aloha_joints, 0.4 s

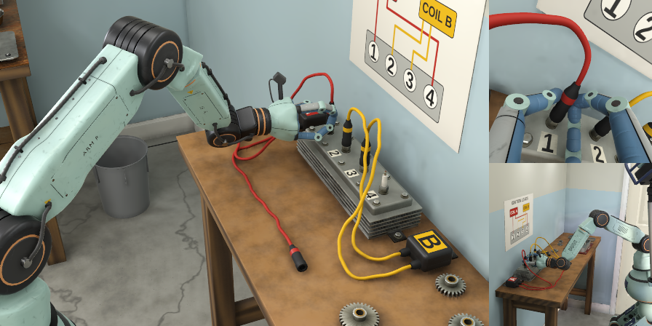R joints -32 49 89 47 -63 63, 683 268 115, 99 -15 -8, -15 -99 -2, 10, tips 0 -20 146, 8 7 140, -2 8 139. Torso joints 235. Base. Camera 31 -821 859, 31 76 -57, 92 -40 -3
[-0.566, 0.854, 1.550, 0.816, -1.106, 1.105, 0.07, 0.000, -0.020, 0.146, 0.008, 0.007, 0.140, -0.002, 0.008, 0.139, 0.235, 0.000, 0.000, 0.000]

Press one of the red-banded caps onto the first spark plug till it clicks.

[-0.564, 0.815, 1.565, 0.825, -1.089, 1.081, 0.12, 0.000, -0.026, 0.146, 0.012, 0.010, 0.141, -0.006, 0.010, 0.139, 0.236, 0.000, 0.000, 0.000]
